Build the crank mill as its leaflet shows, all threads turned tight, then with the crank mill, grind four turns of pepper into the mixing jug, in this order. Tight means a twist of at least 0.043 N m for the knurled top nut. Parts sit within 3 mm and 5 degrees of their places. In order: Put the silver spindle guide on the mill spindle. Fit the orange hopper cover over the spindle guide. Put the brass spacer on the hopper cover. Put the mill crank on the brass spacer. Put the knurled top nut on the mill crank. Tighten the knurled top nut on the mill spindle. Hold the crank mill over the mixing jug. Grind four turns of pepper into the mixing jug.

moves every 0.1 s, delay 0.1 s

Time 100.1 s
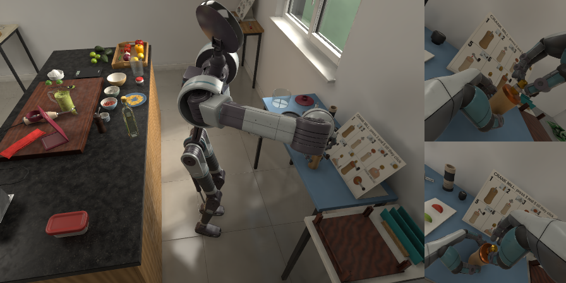C544 R655756505500600499599500515027t521534653i534582655m509582654e583650408 L654784506526526407404500473044t521477653i533412654m509411654e522786616

R500501500e494530487
Re494534486
R500501500e494533488
Re494534489
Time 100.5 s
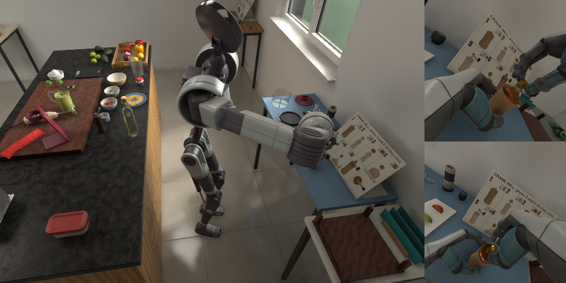C544 R655756505500600500599500515027t521534653i534582655m509582654e581659403 L654784506526526407404500473044t522477653i533412654m509411654e522786616

Re493532491
Re493532493
R500500501e493532494
Re494533495
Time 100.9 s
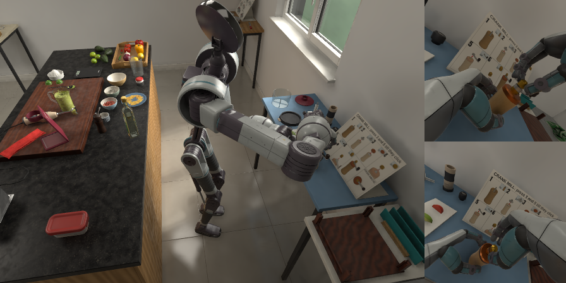C544 R655756505500600500599500515027t521534653i534582655m509582654e579673400 L654784506526526407404500473044t521477653i533412654m509411654e522786616

Re493531496
hold
hold
Lt502464490i499517496
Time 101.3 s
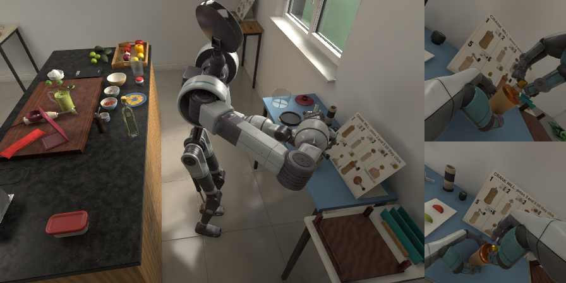C544 R655756505500600500599500515027t521534653i534582655m509582654e577684398 L654784506526526407404500473044t521477653i533412654m509411654e522785616

hold
R500500500
hold
R500500500500489500500
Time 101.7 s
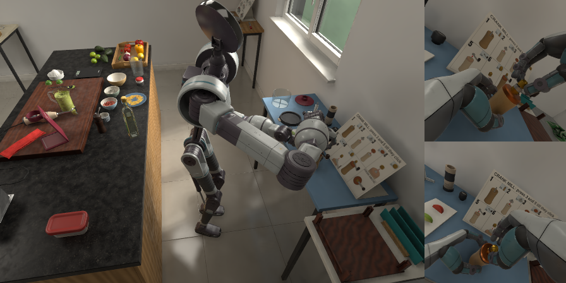C544 R655757505500600500599500515027t521534653i534582655m509582654e577684398 L654784506526526407404500473044t521476653i534412655m509411654e522785616

R500500500500473500500
R499500500501462501500e491481488
R499500499501464501500e497467494
R501499499501470500500e503460500
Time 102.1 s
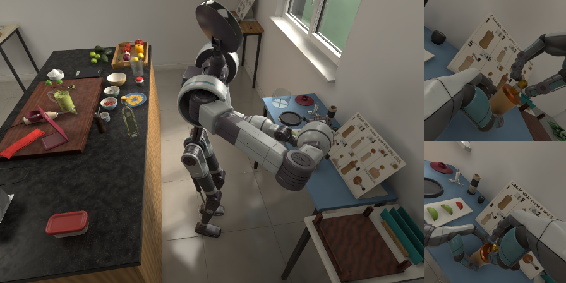C544 R654757505500600499586501552027t521534653i534582655m509582654e574681395 L654784506526526407404500473044t521476653i534412655m509411654e522786616

R501499501501473500500e506460506
R500500500501474501500e507470508
R501498499501475501500
R500500499501475501500
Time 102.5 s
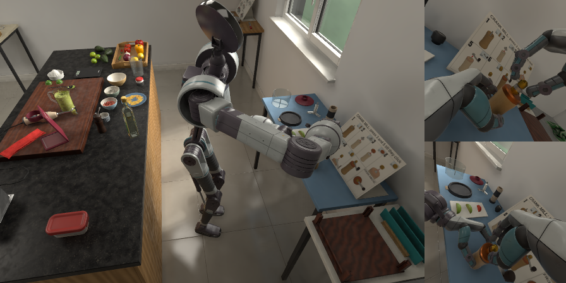C544 R655756505501600499559500580027t521534653i534582655m509582654e576665397 L654784506526526407404500473044t521476653i534412655m509411654e522786616

R500500500501474501500
R500500500501473501500e505523505
R499500502501471501500
R499499502501466501500
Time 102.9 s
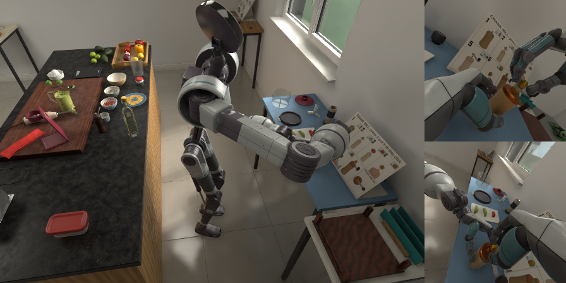C544 R654757505501600500525500597027t521534653i534582655m509582654e577672398 L654784506526526407404500473044t521476653i534412655m509411654e522786616

R500500500500461501500e518522523
R500500500500455501500
R500500500500449501500e531511542
R499501501499445502500
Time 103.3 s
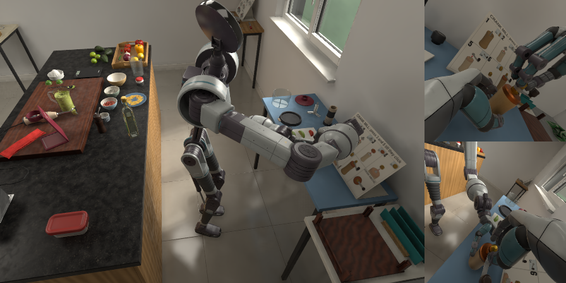C544 R654756505501600501466499594027t521534653i534582655m509582654e584681406 L654784506526526407404500473044t521476653i534412655m509411654e522785616

R501499501499443501500e535499554
R500499501498443501500
R500499499498443501500e527492551
R500498499498455501500
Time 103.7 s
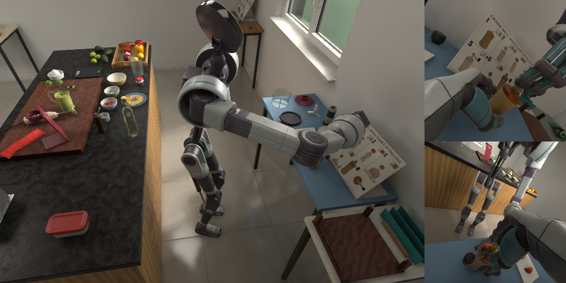C544 R654757505501600502408500539027t521534653i534582655m509582654e596683426 L654784506526526407404500473044t521476653i534412655m509411654e522786616

R501498500497477501500
hold
R500500499
Lt503464491
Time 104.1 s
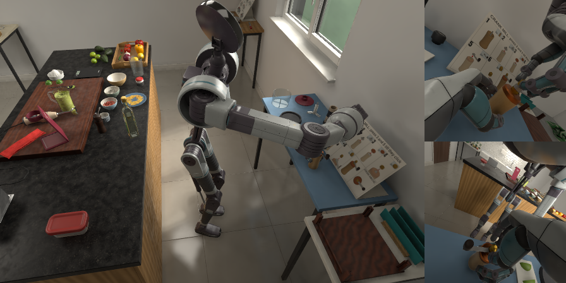C544 R654756505499600501400499510027t521534653i534582655m509582654e601681436 L654784506526526407404500473044t521476653i534412655m509411654e522786616

hold
Rt500502500i500498500m500498500
Rt500505500i500495500m500495500
Rt500505500
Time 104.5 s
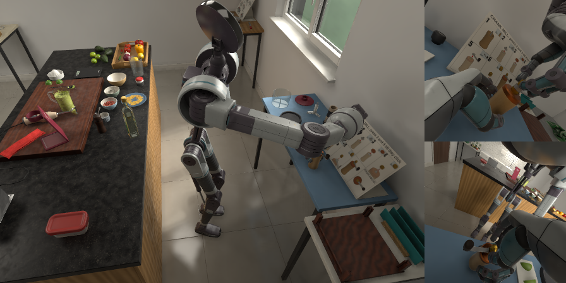C544 R654756505500600500400500510025t521535653i534581655m509581654e601681436 L654784506526526407404500473044t522476653i534412655m509411654e522786616

Rt500505500i500495500m500495500
Rt500500499i500495500m500495500
Rt500499500i500495500m500495500
Ri500495500m500495500
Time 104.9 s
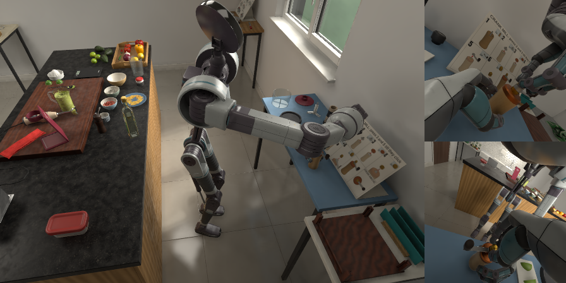C544 R654756505500600500401500510016t521538653i534574655m509574655e601681436 L654784506526526407404500474044t521477653i534412655m509411654e522786616

Ri500495500m500495500
Ri500494500m500495500
Rt500504499i500498499m500499499
Rt501511497i499497498m500497498
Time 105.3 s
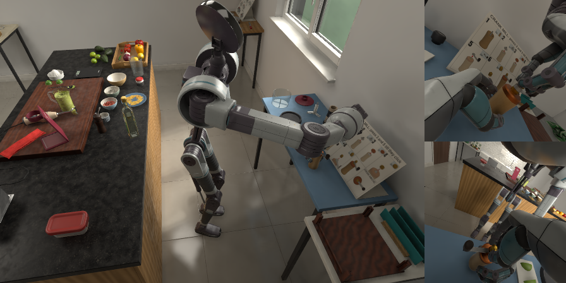C544 R654756505499600500400500510012t521537654i534569655m509570655e601681436 L654784506526526407404500473044t522476653i534412655m509411654e522786616

Rt502517495i498495497m500495496
R500500500500503499500t502518495i498493497m499493496
R500500501500523499500e492502483
R499500501500544499500t501516496i499492497
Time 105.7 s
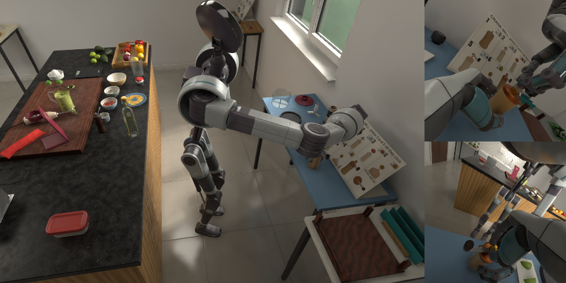C544 R654757505500600500401500515010t522540653i533570654m509570654e601681436 L654784506526526407404500473044t522476653i534412655m509411654e522786616

R499501499500554500500e477505454
R500501499501557500500
R500501500501557499500e468499448 Lt504464490m499517495
R500501501502556499500
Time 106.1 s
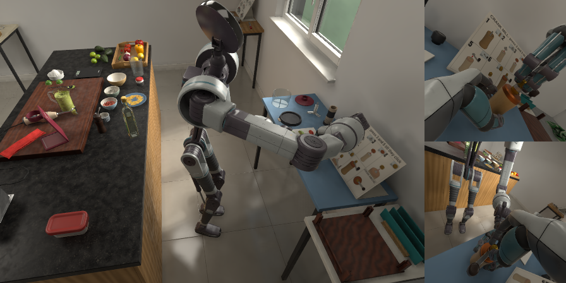C544 R654757505500600498440501580009t521540653i534570654m508569653e593683420 L654784506526526407404500474044t522476653i534412655m509411654e522786616

R500500501502552499500e468489457
R500501500502547499500
R500501500502541498500e479478473
R500501500502534499500
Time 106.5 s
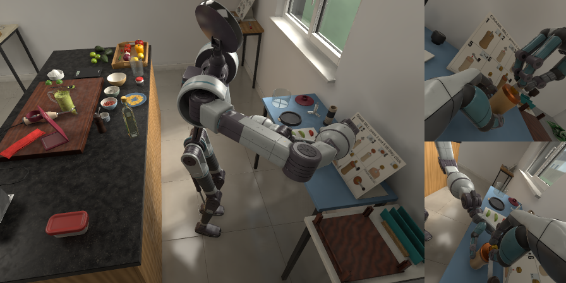C544 R655756505499600499508502600009t521540653i534569654m508569653e581678403 L654784506525526407404500474044t522476653i534412655m509411655e523785616

R500501500501529499500
R501501500500527499500
R500501500500526499500
R500501500500526499500e496486497
